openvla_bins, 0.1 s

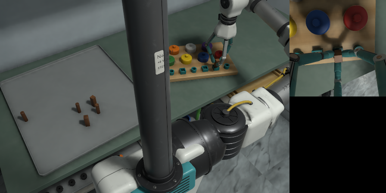R 312 -150 1178, 1 65 76, 89 34 -30, 15, tips 0 -14 199, 13 7 199, -10 6 199. Base. Camera 836, 0 -67 -74

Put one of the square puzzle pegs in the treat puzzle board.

128 128 128 128 128 128 0 128 127 129 129 129 129 128 128 128 128 128 128
